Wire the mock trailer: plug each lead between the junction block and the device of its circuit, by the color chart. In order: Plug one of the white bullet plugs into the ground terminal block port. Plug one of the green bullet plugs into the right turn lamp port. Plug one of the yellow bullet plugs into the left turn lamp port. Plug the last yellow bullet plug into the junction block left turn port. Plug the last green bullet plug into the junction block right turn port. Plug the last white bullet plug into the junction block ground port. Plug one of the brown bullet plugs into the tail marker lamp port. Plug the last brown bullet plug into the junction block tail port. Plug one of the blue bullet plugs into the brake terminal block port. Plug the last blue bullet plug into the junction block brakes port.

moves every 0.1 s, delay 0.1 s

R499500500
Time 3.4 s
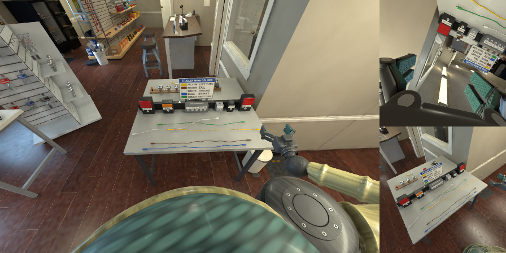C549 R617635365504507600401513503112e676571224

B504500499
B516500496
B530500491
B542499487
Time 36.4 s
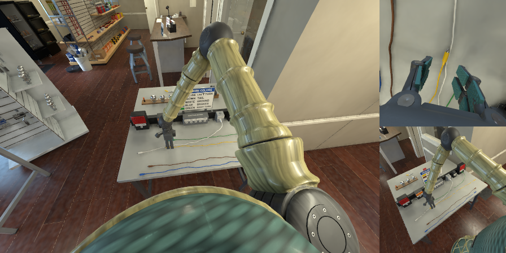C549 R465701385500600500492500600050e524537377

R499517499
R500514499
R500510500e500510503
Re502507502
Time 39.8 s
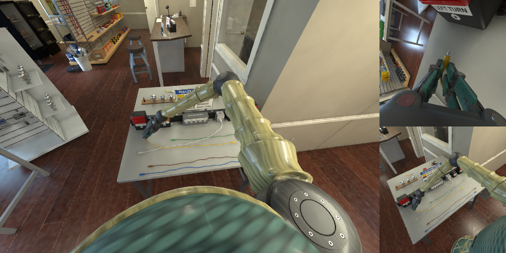C549 R415699405433573487571569518011e545582386

R491504511498506503500
R495502505
hold
hold
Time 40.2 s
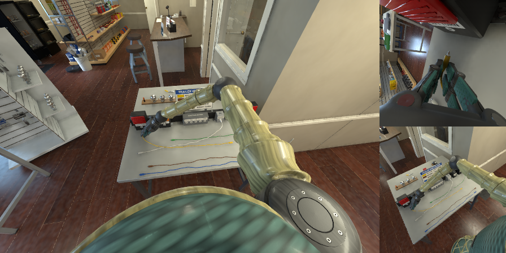C549 R412701409429570491569572510011e544588385

hold
R492501508
R485503515
R486503516
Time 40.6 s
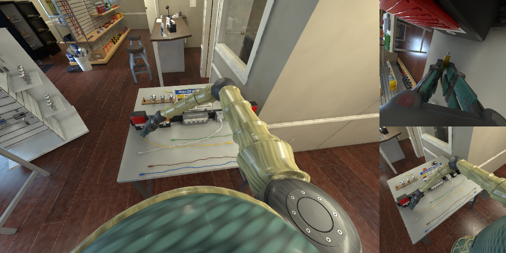C549 R410701412429570490569572510011e543589385

R490501514500501500500
R495500511e496509499
R498500509e499507499
R499499509
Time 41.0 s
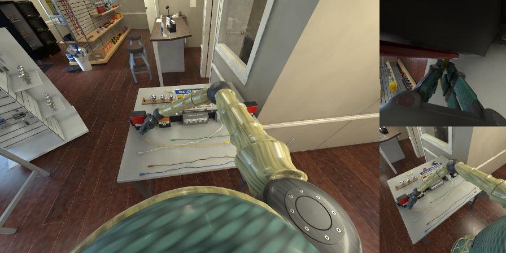C549 R406702418429570491569571509011e538593385

R498499508
R498500508
R499499509
R499499511
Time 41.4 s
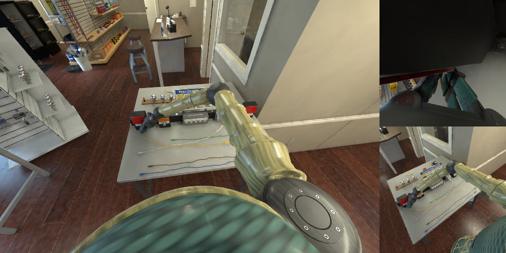C549 R406702421429570490569571509011e537595385

R499499512
R500499509
hold
hold
R499499510
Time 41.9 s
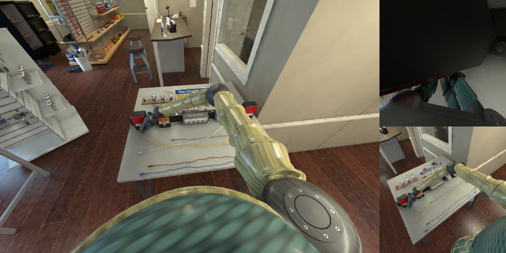C549 R406702422429570489569572509011e537596385

R499499512
hold
hold
hold
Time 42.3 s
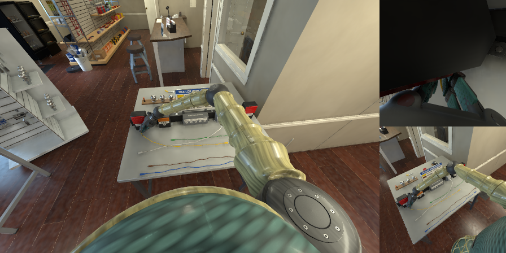C549 R405702423429570489569572509012e536596385

hold
R500498510
hold
hold
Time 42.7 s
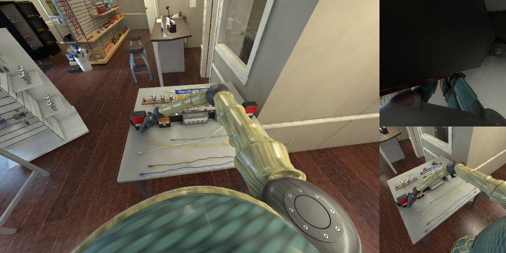C549 R405702423429569491569572510012e537596385

R500498509
R501498504
R502498499
R502498498
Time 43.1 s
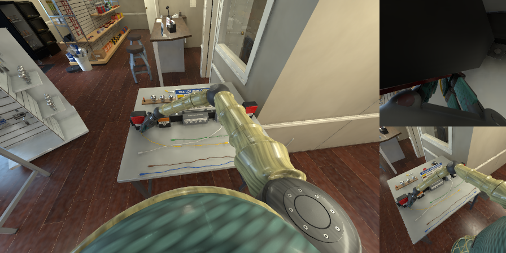C549 R405702423428569492569572510011e537596384

hold
R502498498
hold
hold
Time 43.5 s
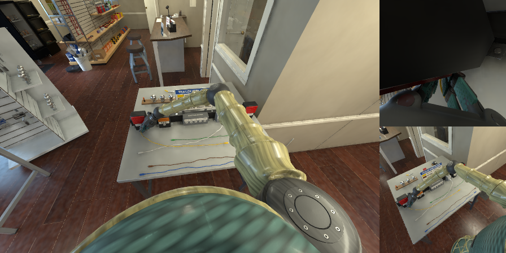C549 R406702422429569491569572509011e538595384

hold
R501499499499500500511
R500500500
hold
hold
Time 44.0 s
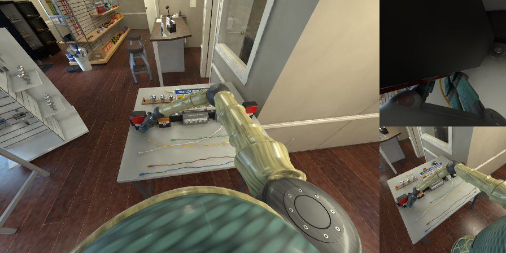C549 R405702422428569491569572509023e537596384

hold
R508492499
R519485497499501499505
R532480491498506497500
